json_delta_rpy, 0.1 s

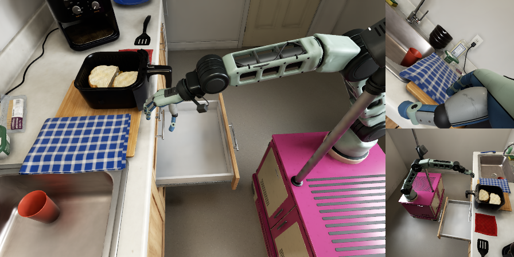R 165 794 1026, 0 31 -95, -2 95 31, 54, tips 61 6 93, 18 73 106, 3 73 105, -10 74 102, -23 75 92. Camera -300 716 1543, 62 -3 -78, -6 -100 -1

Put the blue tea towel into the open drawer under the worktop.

{"arm": {"position": {"x": 0.3, "y": 6.6, "z": -2.8}, "rotation": {"roll": 0.5, "pitch": 0.2, "yaw": 0.0}, "grip": 0.66, "thumb": {"thumb_x": 3.0, "thumb_y": 0.6, "thumb_z": -1.7}}}
